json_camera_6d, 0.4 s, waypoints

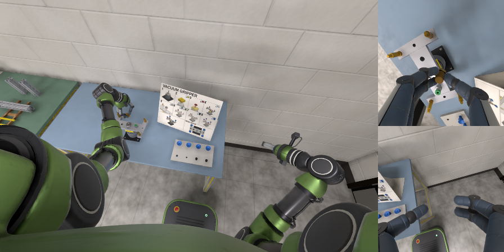R 397 96 688, 23 -6 97, 93 32 -20, 44, tips 0 -31 129, 12 30 131, -12 30 131. L -395 -78 974, -7 58 81, 69 -56 46, 9, tips 0 13 145, 12 -13 147, -12 -13 147. Base. Camera 969, 0 -52 -85
{"right": {"position": [0.397, 0.096, 0.688], "rotation": [0.293, -0.947, -0.133, 0.928, 0.315, -0.200], "gripper": 0.044, "thumb": [0.000, -0.031, 0.129], "index": [0.012, 0.030, 0.131], "middle": [-0.012, 0.030, 0.131]}, "left": {"position": [-0.395, -0.078, 0.974], "rotation": [-0.718, -0.594, 0.362, 0.692, -0.558, 0.457], "gripper": 0.009, "thumb": [0.000, 0.013, 0.145], "index": [0.012, -0.013, 0.147], "middle": [-0.012, -0.013, 0.147]}, "base": [0.000, 0.000, 0.000]}

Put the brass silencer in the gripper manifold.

{"right": {"position": [0.397, 0.096, 0.688], "rotation": [0.294, -0.947, -0.133, 0.928, 0.316, -0.200], "gripper": 0.044, "thumb": [0.000, -0.031, 0.129], "index": [0.012, 0.030, 0.131], "middle": [-0.012, 0.030, 0.131]}, "left": {"position": [-0.435, -0.057, 0.965], "rotation": [-0.994, -0.101, 0.053, 0.112, -0.795, 0.597], "gripper": 0.000, "thumb": [0.000, 0.005, 0.141], "index": [0.012, -0.004, 0.143], "middle": [-0.012, -0.004, 0.143]}, "base": [0.000, 0.000, 0.000]}
